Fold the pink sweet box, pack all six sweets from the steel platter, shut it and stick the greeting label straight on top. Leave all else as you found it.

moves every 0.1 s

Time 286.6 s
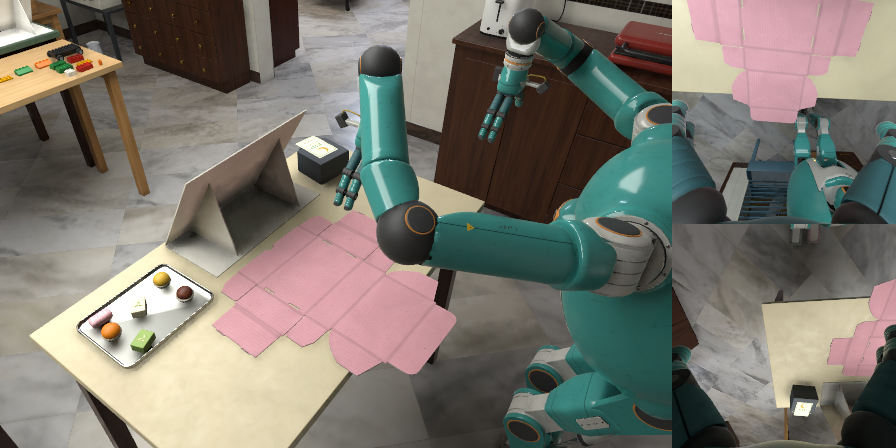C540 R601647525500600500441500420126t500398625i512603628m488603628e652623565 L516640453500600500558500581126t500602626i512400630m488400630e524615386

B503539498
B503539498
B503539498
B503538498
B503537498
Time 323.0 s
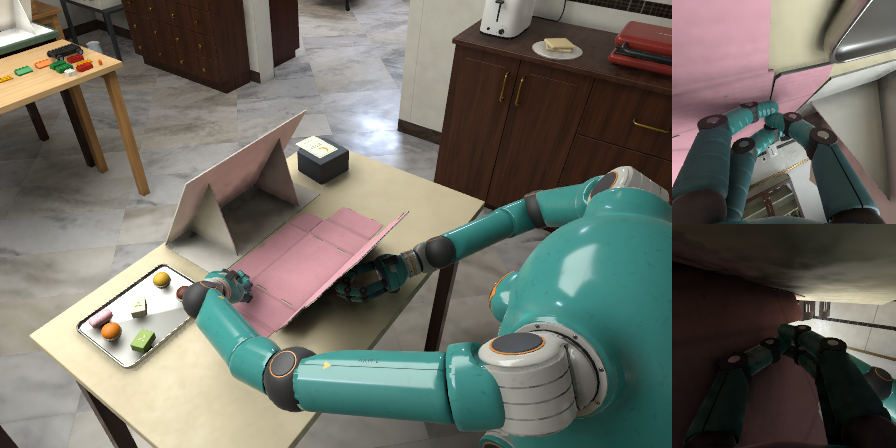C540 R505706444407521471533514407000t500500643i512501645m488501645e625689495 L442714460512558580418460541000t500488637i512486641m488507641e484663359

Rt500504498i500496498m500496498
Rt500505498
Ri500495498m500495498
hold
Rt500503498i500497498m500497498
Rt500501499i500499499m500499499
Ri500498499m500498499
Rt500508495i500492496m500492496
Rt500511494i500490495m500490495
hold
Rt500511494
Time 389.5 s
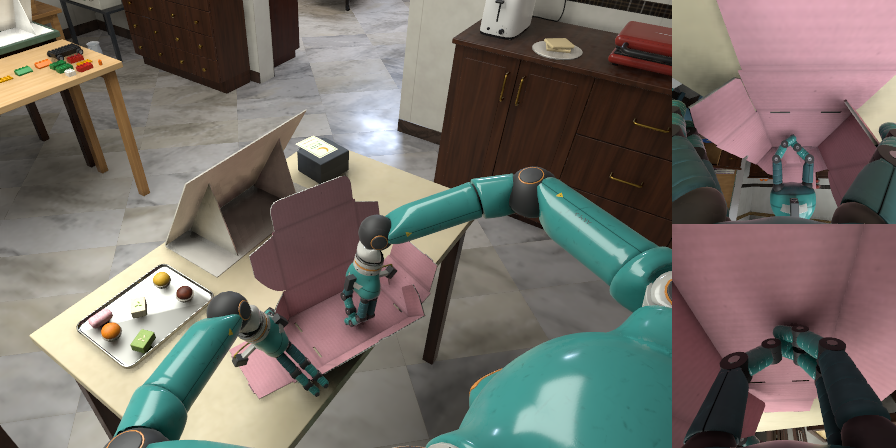C540 R511717434482598489554500416000t500502641i512497641m488499644e590636440 L480712409544585530447497585126t500603625i512401631m488401632e441649319

L489492514499496499500t500498501i500513508m500498497
L484489515498498500500i500512508
L484490514498499500500t500497502i500499500m500501500
L490495510500500498500t500496503i500498499m500504503
L497500504501500497500t500493506i500501500m500507505
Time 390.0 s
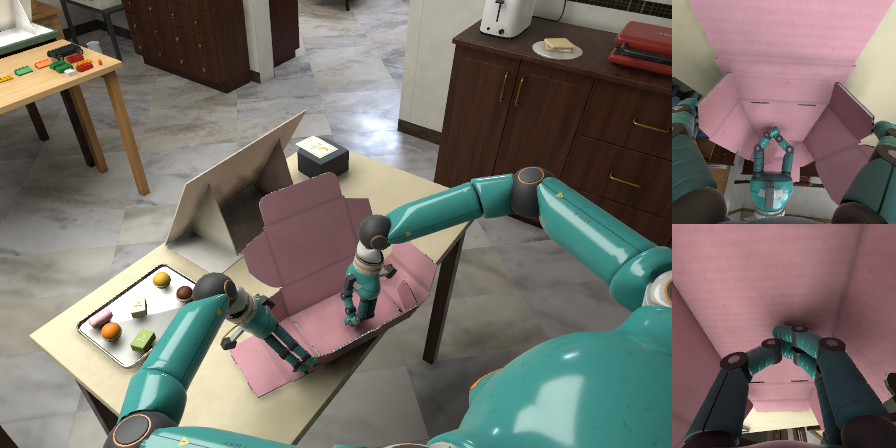C540 R511717435482598489554500416000t500502641i512496641m488499644e590636440 L474707415545584530445500584126t500599627i512408635m488403632e442648324

L500501501t500493505i500505502m500507504
Lt500494505m500506504
Lt500495503i500505502m500506503
Lt500496503i500504502m500506503
Lt500496503i500505503m500506504
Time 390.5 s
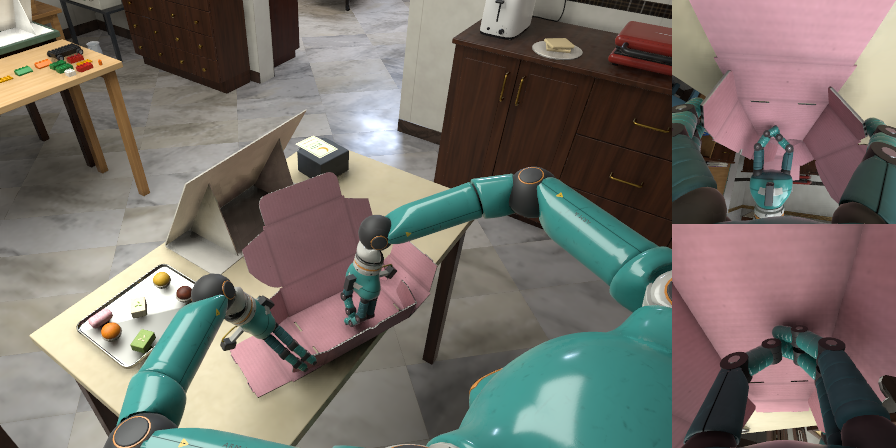C540 R511717434482598489554500416000t500502641i512496641m488499644e590636440 L474707415546583530445500583126t500592633i512414638m488409635e442648324

Lt500495504i500505503m500506504
Lt500495504i500506504m500507504
Lt500494504i500507504m500508504
Lt500494504i500508504m500509504
Lt500493504i500509504m500508504
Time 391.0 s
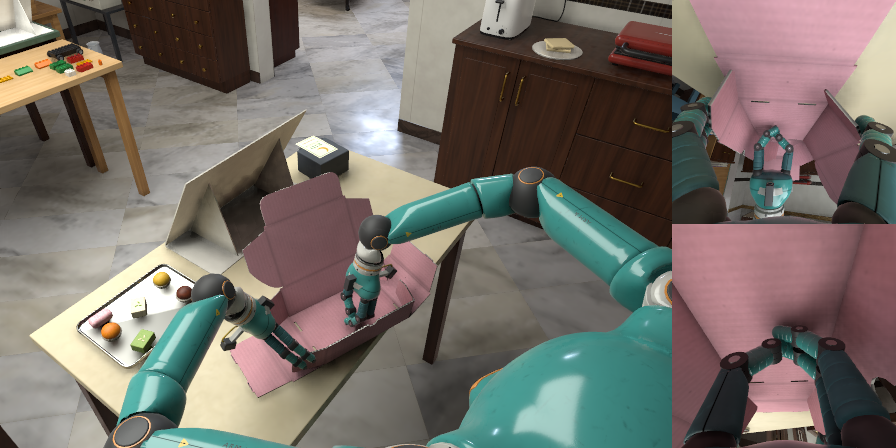C540 R511717434482598489554500416000t500502641i512496641m488499644e590636440 L474707415546584530445500583126t500586638i512422643m488416639e442648324

Lt500493504i500508504m500508504
Lt500489506i500511505m500512507
Lt500489505i500511504m500513506
Lt500489505i500511504m500514506
Lt500484506i500513504m500518507
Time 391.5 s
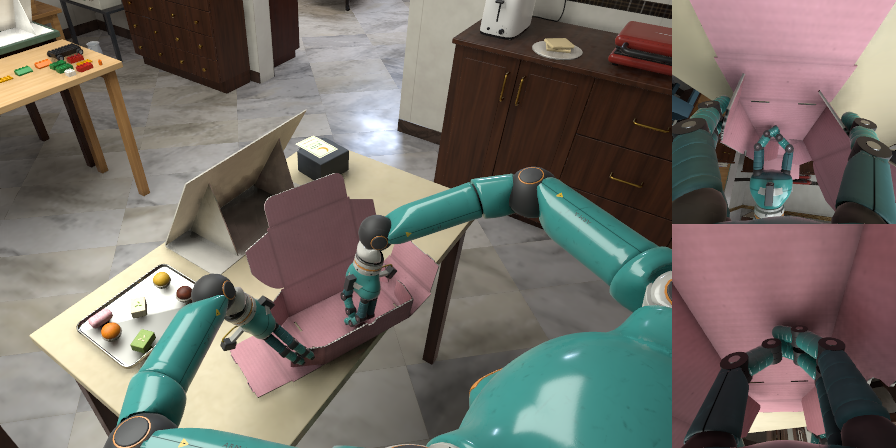C540 R511717434482598489554501416000t500502641i512496641m488499644e590636440 L474707415546583530445500583124t500573645i512436649m488427645e442648324

Lt500484506i500513503m500518507
Lt500484505i500512502m500519506
Lt500484503i500512499m500519503
Lt500486502i500509499m500517501
Lt500493501i500504500m500509501
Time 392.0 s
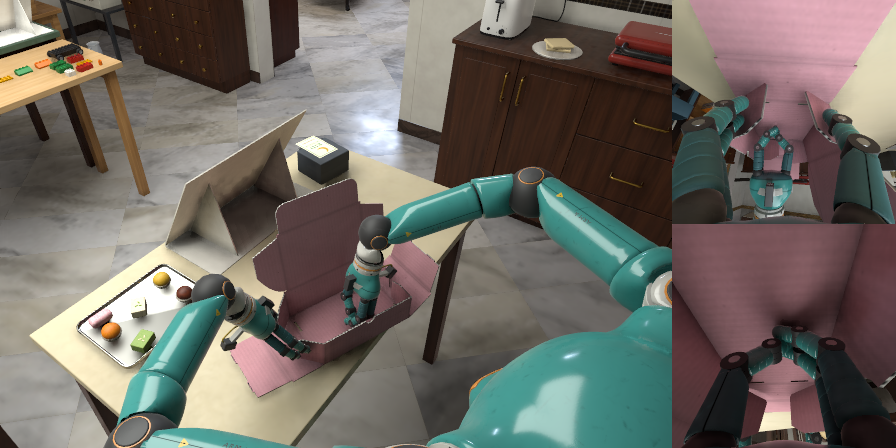C540 R511717434482598489554500416000t500502641i512496641m488499644e590636440 L474707415546584530445500583085t500553651i512454650m488447650e442648324

L501501502501500499500t500503500i500496501m500496500
L502501503502500498500t500513495i500492497m500486496
L504502504502500498500i500491496m500487496
L506502505501500498500t500503496i500487496
L505501505501500498500t500485500i500498500m500507502
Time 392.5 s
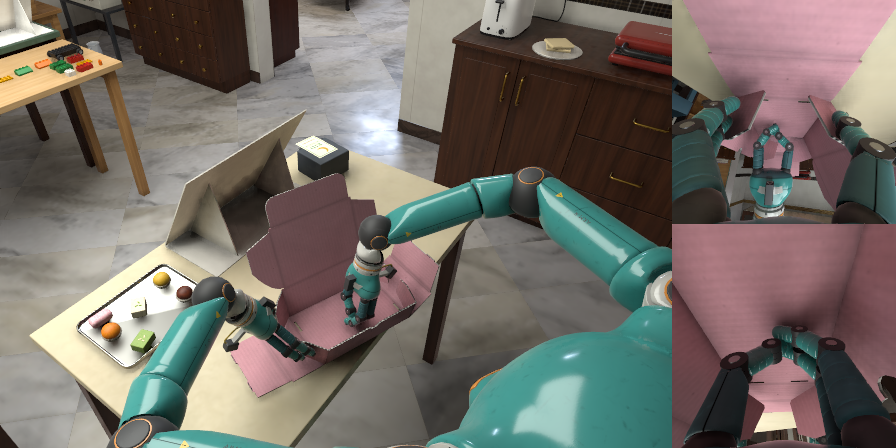C540 R511717434482598489554500416000t500502641i512496641m488499644e590636440 L475708416548581532445500583108t500562646i512442647m488432647e442650324

Lt500472500i500511502m500520504
Lt500468499i500521502m500527504
Lt500474497i500520500m500523501
Lt500484497i500514499m500517500
Lt500489497i500511498m500514498
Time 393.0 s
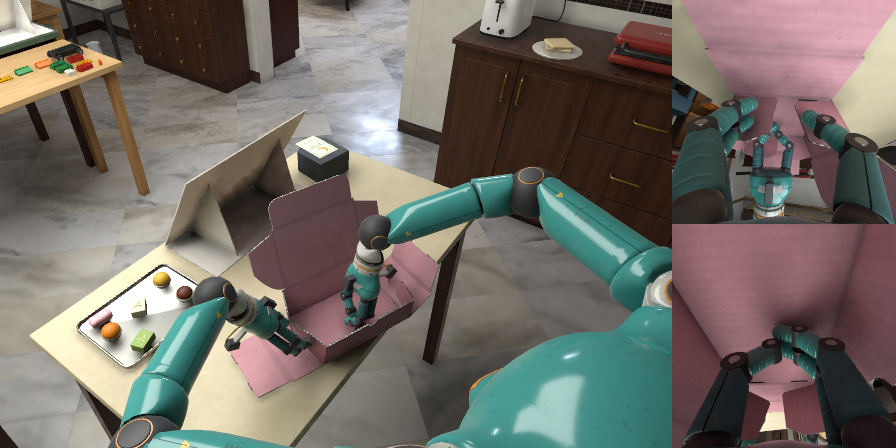C540 R511717434482598489554500416000t500502641i512496641m488499644e590636440 L476708417549581532445500584049t500527644i512464648m488458650e442650324

Lt500501500i500504498m500509497
Lt500510501i500496499m500502497
Lt500516502i500489500m500494499
Lt500516501i500487500m500490499
Lt500513501i500489500m500490500
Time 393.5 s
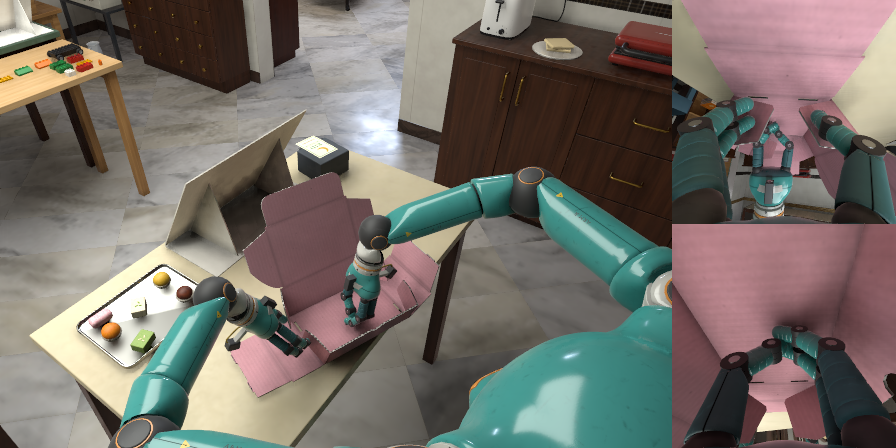C540 R511717434482598489554500416000t500502641i512496641m488499644e590636440 L476708417549581533445500584067t500541646i512457647m488457647e442650324

Lt500510501i500492500m500492500
Lt500507500i500495500
Lt500505500i500496500m500496500
Lt500504500
Lt500503500
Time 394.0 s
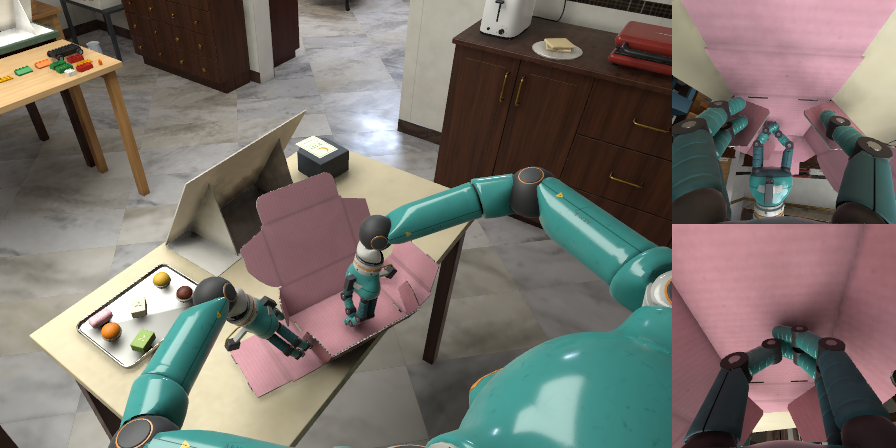C540 R511717434482598489554500416000t500502641i512496641m488499644e590636440 L476708417549581533445500583083t500550646i512450647m488450647e442650324

Li500498500m500498500
hold
Lt500502500
hold
R500506501t500518488i500489495m500485491 L503501504500500499500
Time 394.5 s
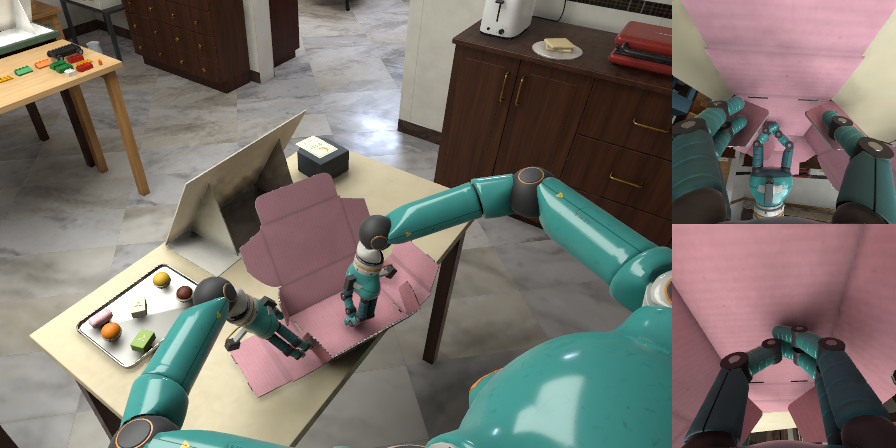C540 R511717434482598489554500416000t500502641i512496641m488499644e590636440 L476708417549581533445500583086t500552646i512449647m488449647e442650324

R500508501t500512492i500493497m500489494 L511502513503500496500i500499499m500499499
R501510501t500509495i500496499m500492496 L520503521504500494500t500506500i500494500m500494500
Rt500506497i500499501m500494497 L524504523503499494500t500507500i500493500m500493500
R501510501t500504499i500500502m500495498 L525503522502500496500t500507499i500494500m500494500
Rt500503499i500500502m500495498 L523502518500500500500t500512498i500492499m500490499
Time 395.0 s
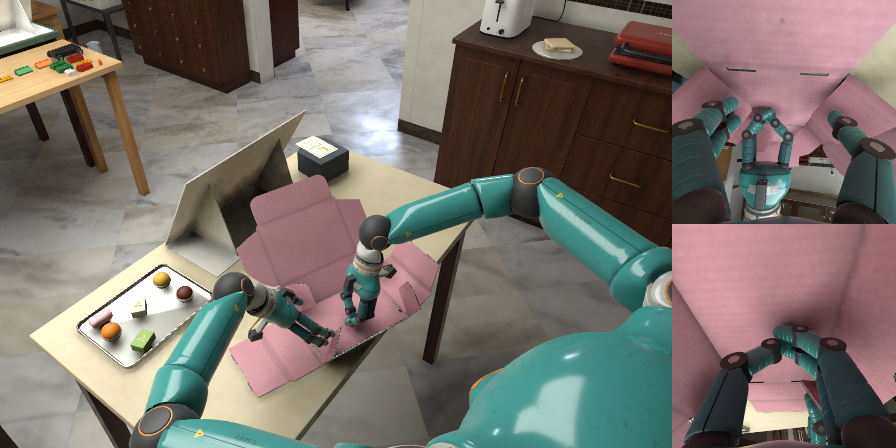C540 R511717435482598490554501416000t500502641i512496641m488501645e590636440 L486708426556575536445500583098t500558646i512442647m488443647e446655331

Rt500502499i500501502m500495498 L518501514499500503500t500508498i500495499m500493499
Rm500495498 L513500511t500514498i500492500m500488499
Rt500501500i500502503 L508501507m500490499
Rm500496499 L503501504t500508499m500491499
L496501499500500499500t500490502i500505500m500504501
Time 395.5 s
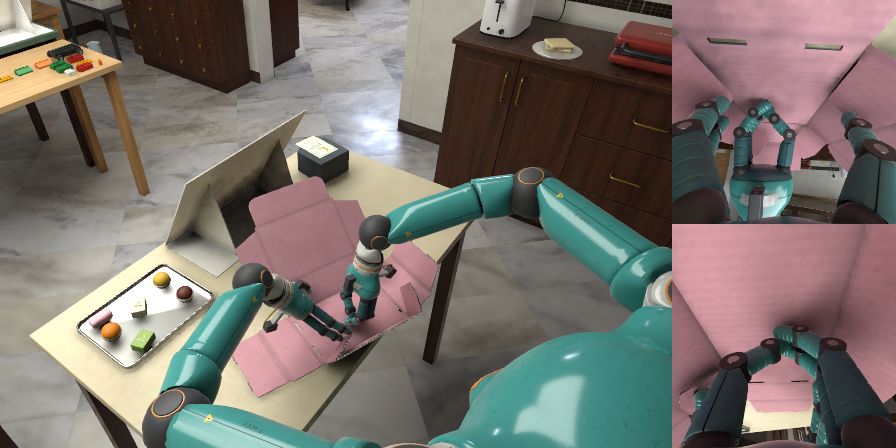C540 R511717435482598490554501416000t500501641i512497641m488501645e590636440 L493708430554576536445500583125t500573644i512433647m488428646e448655337

L485501491501500498500t500488502i500504500m500513501
Rm500496498 L475502484502500497500t500490501i500504499m500506500
Rt500501500 L472501482503500495500t500497500i500503500m500504500
L472502483503500495500t500502500i500502500
L473502484503500495500t500498501i500504501m500504501
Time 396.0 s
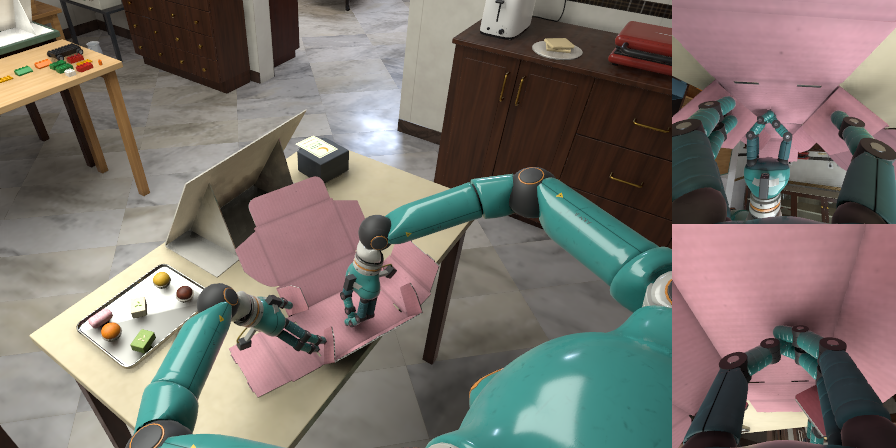C540 R511717435482598490554501416000t500501641i512497641m488501645e590636440 L480709422559571539445500583107t500563646i512439647m488438647e444657326

L477502487503500495500
L487503494502501495500t500501501i500498501m500499501
L496505500501503495500t500506500i500493500m500493500
Rm500497499 L499506503500503495500t500516498i500482498m500483498
L499506503500503494500t500507499i500493499m500493499
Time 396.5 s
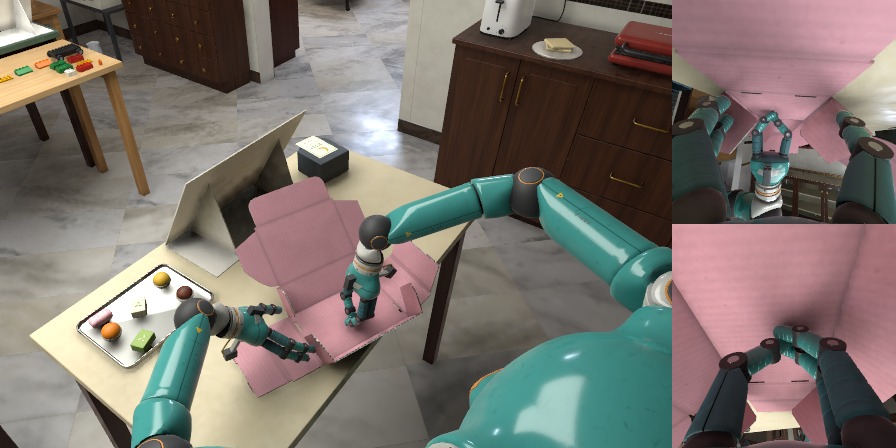C540 R511717435482598490554501416000t500501641i512497641m488501645e590636440 L475710419567564539448503585125t500571646i512430647m488429647e445661323

L499505502500503495500t500509498i500489497m500490497
L499506502500503495500t500502500i500498500m500498500
L498506503501502495500t500511495i500489495m500489495
L498505502500502496500t500517490i500484490m500483490
L499503501t500524483i500475485m500475485
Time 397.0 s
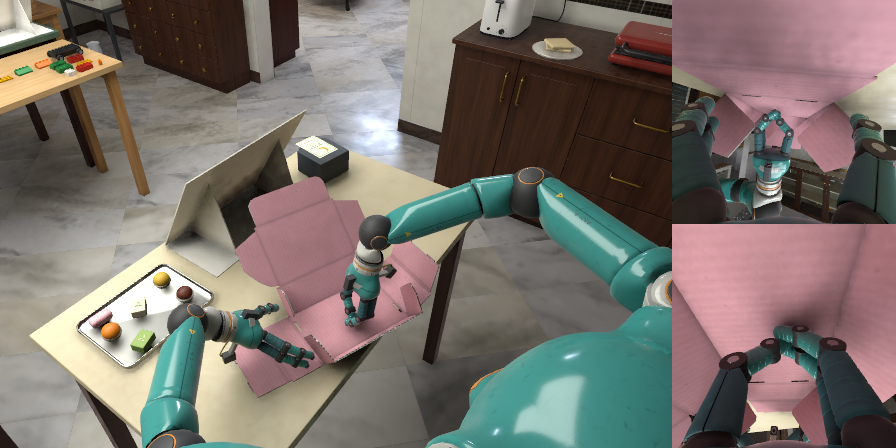C540 R511717435482598490554501416000t500501641i512497641m488501645e590636440 L475712420573557536452506588126t500582641i512419642m488419642e448665327

Lt500520484i500478486m500479486
L499501501500500500500
hold
L499502503499501500500
L498505506497504500500
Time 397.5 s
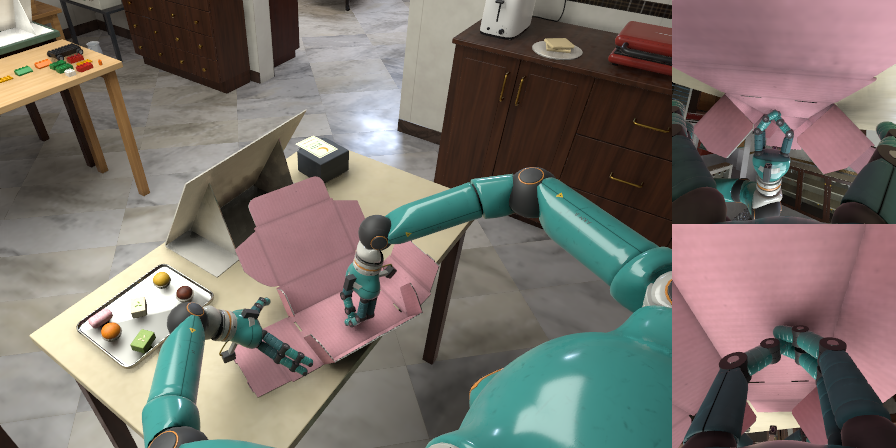C540 R511717435482598490554501416000t500501641i512497641m488501645e590636440 L475713420574558534454507588126t500602626i512398629m488399629e448665328

L501507510496508500500
L511506513498512501500
L518504511502511502500
L516502500506504503500
L512500491508497504500
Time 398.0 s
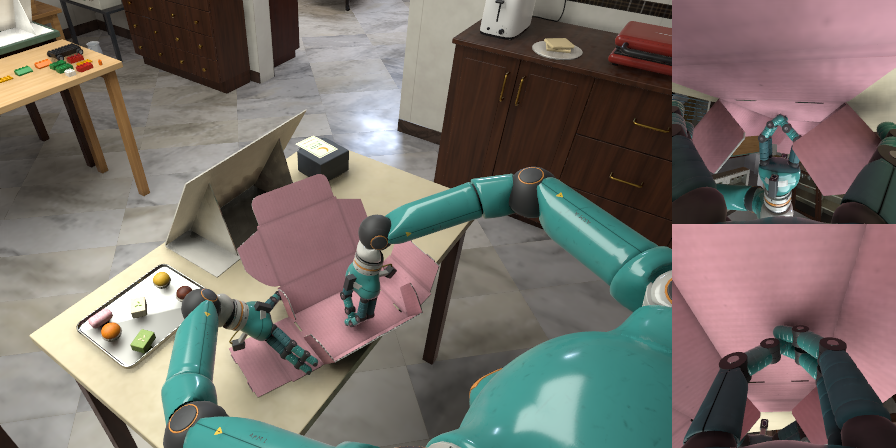C540 R511717435482598489554501416000t500501641i512497641m488501645e590636440 L481715423577559525466505594126t500602625i512398629m488399629e452665338

L512500489507494504500
L513501493505491503500
L513501499503487501500
L511499503501487498500i500503502m500501501
L504497505502492493500t500496503m500503502
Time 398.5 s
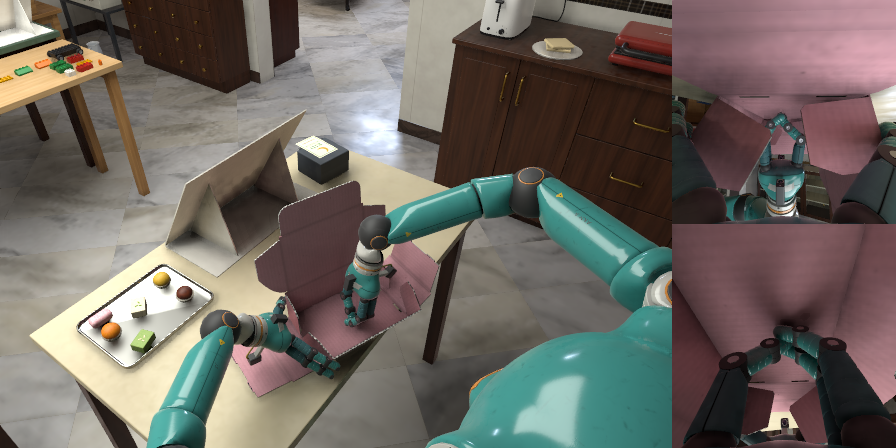C540 R511717435482598490554501416000t500501641i512497641m488501645e590636440 L487715421568559544448496585126t500602625i512399630m488398629e447666323

L498495506503497490500t500490508i500508506m500509507
L497495506503498489500t500483511i500511508m500514510
L498495506502499491500t500485510i500511508m500513509
Ri500502503 L500497504501499495500t500486508i500512507m500514508
L501499503500499498500i500510505m500512506
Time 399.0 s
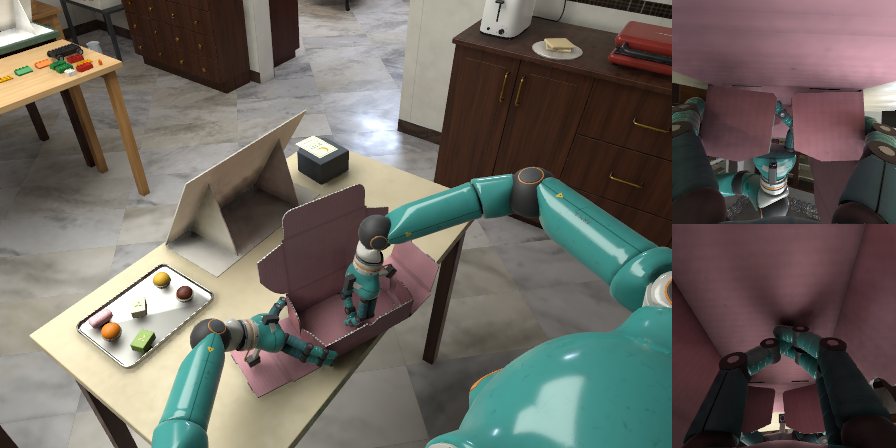C540 R511717435482598490554501416000t500501641i512497641m488501645e590636440 L486712422574547548446499584126t500587636i512413640m488410637e449671322

Lt500491505i500510503m500512505
Lt500495504i500507502m500509504
Lt500499502i500504501m500504502
Lt500502500i500501501m500499500
Lt500503499i500499500m500498499
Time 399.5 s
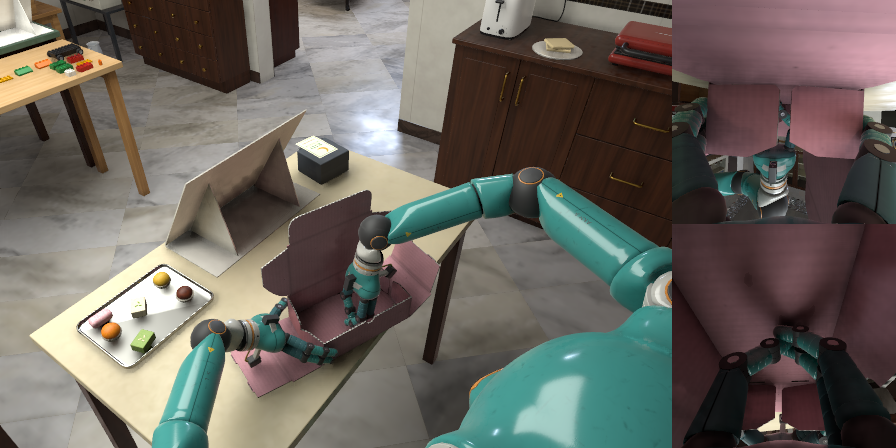C540 R511717435482598490554501416000t500501641i512497641m488501645e590636440 L486712422574547548446499584126t500586637i512417640m488414639e449671322

Lt500503499i500498499m500498499
Li500498499
Li500498499m500499500
Li500497498m500501501
Lt500499500i500497498
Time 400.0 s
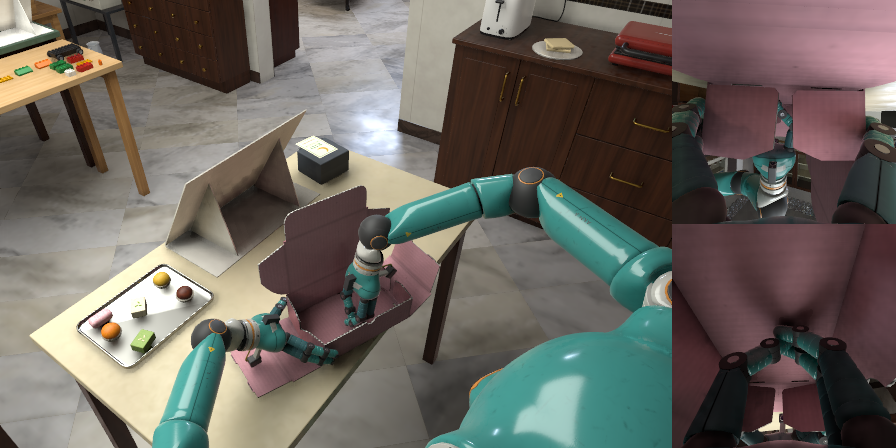C540 R511717435482598490554501416000t500501641i512497641m488501645e590636440 L486712423574547548446499584126t500590636i512414638m488411637e449671322

hold
R501502500
R501481500
R500459500 Lt500500501
R499446501500499500500t500501500
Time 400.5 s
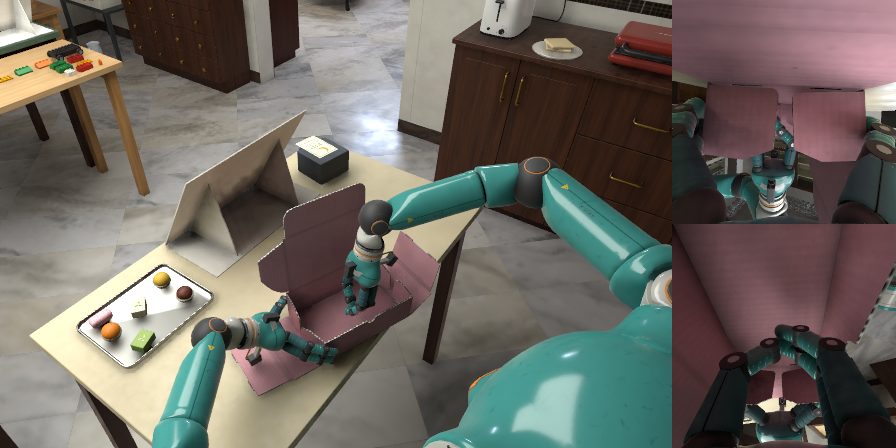C540 R511705435482598489554500416000t500500642i512498644m488501645e592631440 L486712423575546548446499584126t500591635i512412637m488411637e449671322

R500447500i500501501
R500448501499502500500m500498499 Lt500499500
R503455503497505499500t500500501i500502501 Li500499500
R507472506494510499500m500499500 L500501500
R510487508492515499500t500499501
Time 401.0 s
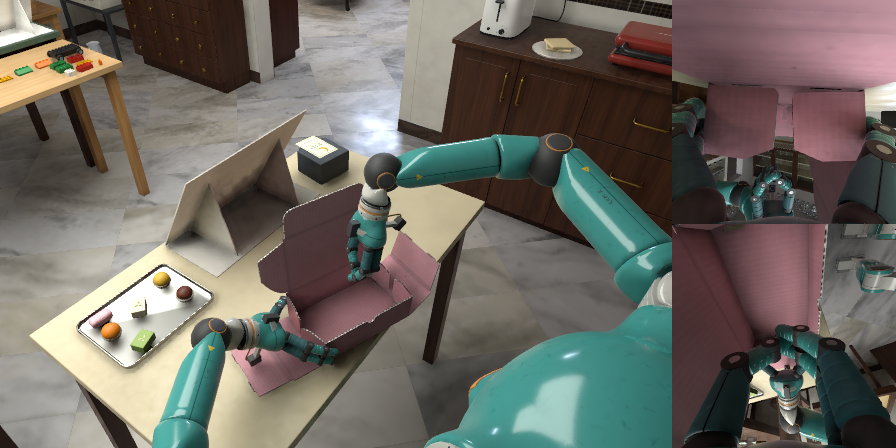C540 R512683436482597486547496412000t500500643i512499644m488501646e596619441 L486712423574546548446500584126t500591635i512411637m488411637e449671322

R512495509491516499500t500498501i500503501m500501500
R512498508492516499500t500497502i500503502
R512499508492516498500
R511498508492516498500t500498501i500503501m500499500e513497502
R511498509492516499500t500496501i500504501m500501500
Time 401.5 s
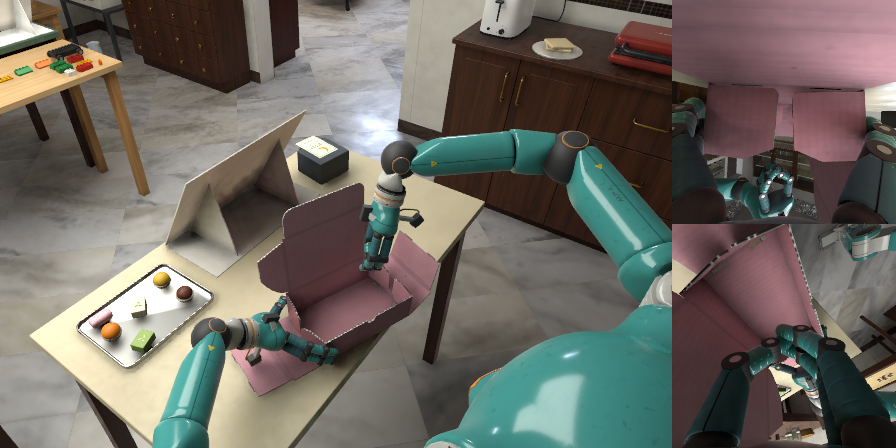C540 R519681441478595477515480403000t500501643i512499645m488502646e604618443 L486712423574546548446500584126t500591635i512411637m488411637e449671322

R512498508492516499500t500495502i500504502
R512500508491517499500t500497502i500503502m500499500
R512498508492516499500t500499501i500501501m500498500
R512498508492516499500t500498501i500502501m500499500
R511498508492516499500t500495502i500504502m500501500
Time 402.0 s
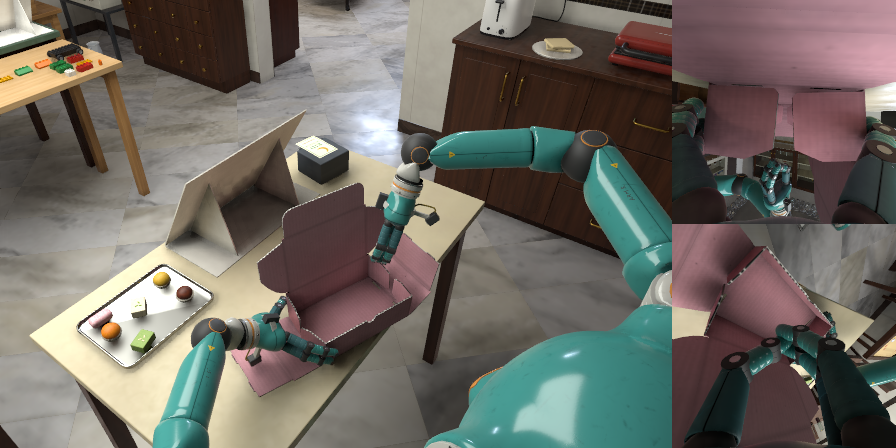C540 R525680444471591471488466407000t500500643i512499645m488502646e613619444 L486712423574546548446500584126t500591635i512411637m488411637e449671322

R512499508492516499500i500505502m500502500 Lm500501501
R512499508492516499500t500495502
R512498508492516499500t500493503i500507502m500504501
R511498508492516499500t500490503i500509502m500506501
R512498508492516499500t500489503i500510502m500507501
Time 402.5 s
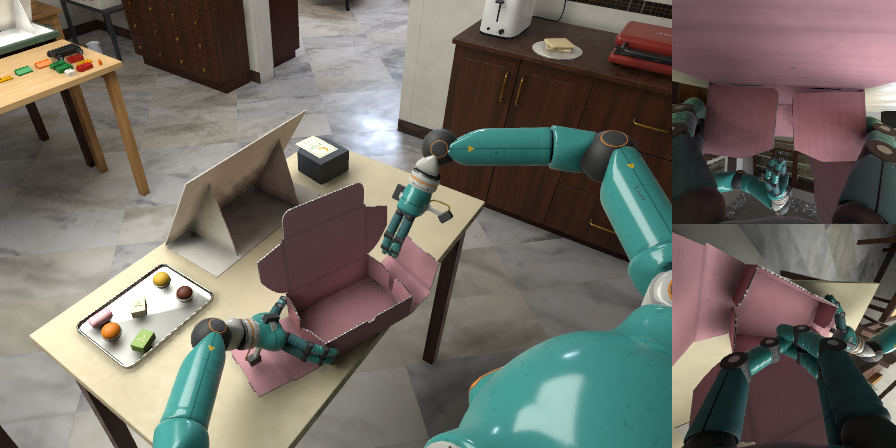C540 R532678449462587467457452423000t500500643i512500644m488503646e622619444 L486712423575546548446500584126t500591635i512411637m488411637e449671322

R512499508491516499500i500511502
R512498508491516499500t500489503i500510503m500507501
R512498508492516499500
R514499508492516500500m500504501
R519500512491514502500
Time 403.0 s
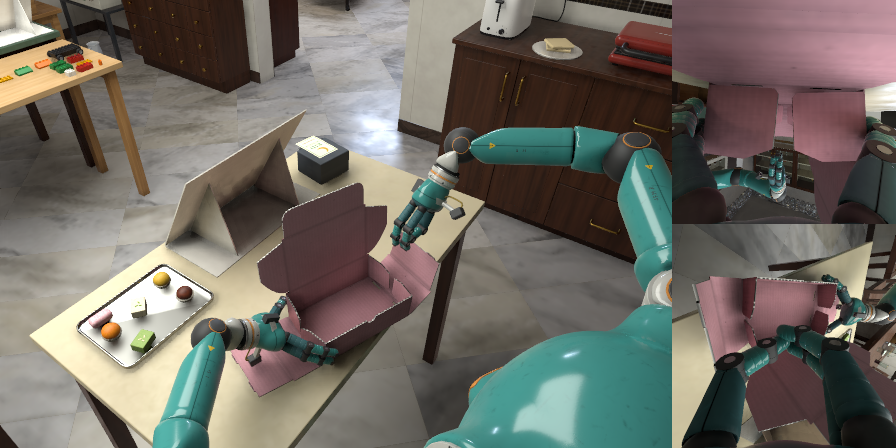C540 R539678453452581467437442448000t500498642i512500643m488510647e632619444 L486712423575546548446500584126t500591635i512411637m488411637e449671322

R528502519490510506500
R537506526489506510500
R543510528488503513500
R542515528489501514500
R538525526491500513500
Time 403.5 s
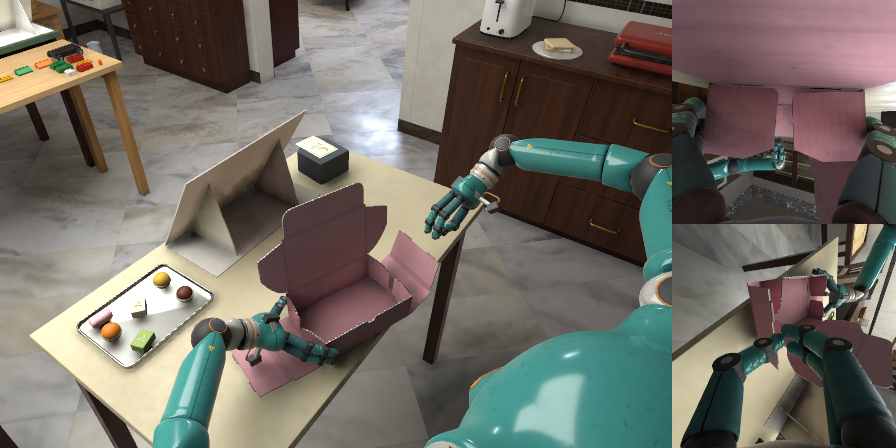C540 R559682467434562457448421467001t500491645i512507646m488510647e647629441 L486712423574547548446500584126t500591635i512411637m488411637e449671322

R532535522493499511500e501528500
R526543517494500508500
R519539512496500506500
R509522506
hold
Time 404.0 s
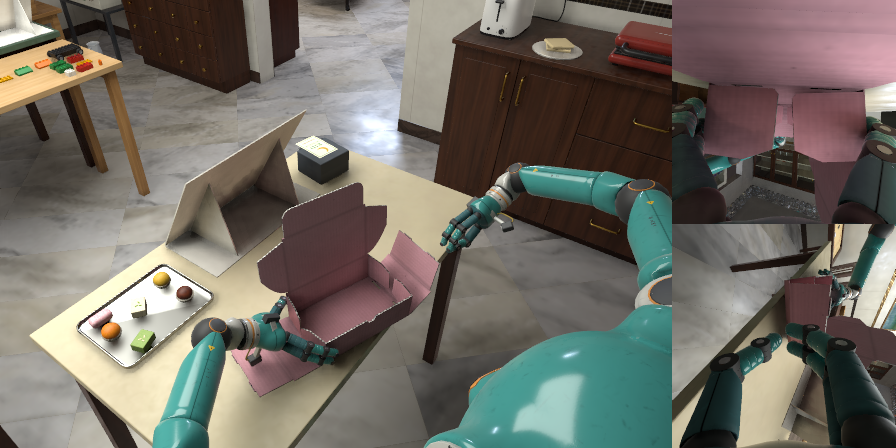C540 R570698474427550452458413473004t500489645i512510647m488510647e646643441 L486712423574547548446500584126t500591635i512411637m488411637e449671322

hold
hold
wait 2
R501499500
hold
hold
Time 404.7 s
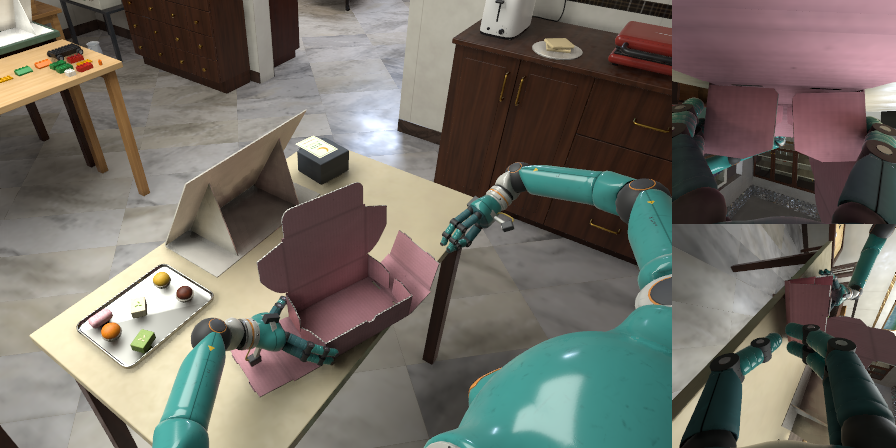C540 R570698474428550453458414472004t500489645i512510647m488510647e646643441 L486712423574546548446500584126t500591635i512411637m488411637e449671322

R500500499
hold
R500501500
R498515501
R495531500t500498500i500503500m500502500
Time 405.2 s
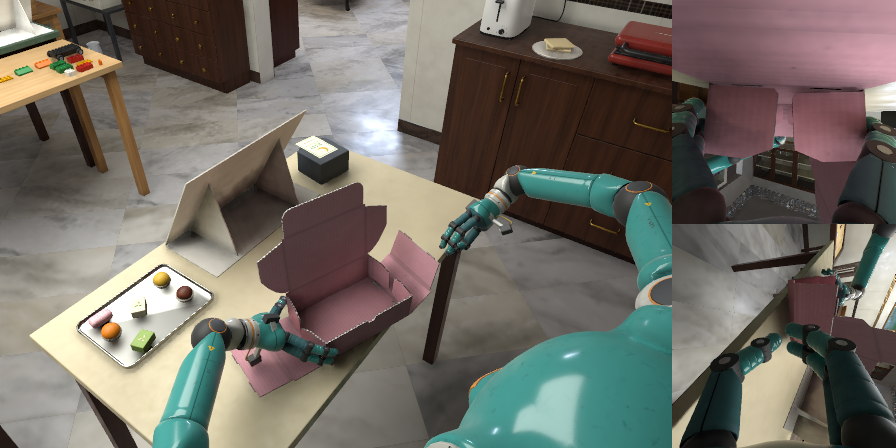C540 R570700474428550453458414472004t500489645i512510647m488510647e645645441 L486712423574546548446500584126t500591635i512411637m488411637e449671322

R485531493499500501500
R474520484498500503500t500498500m500502500
R468506478497500505500t500493500i500506500m500507500
R467495477495500507500t500497500i500502500m500503500
R468487479494500509500t500490500i500510500m500510500
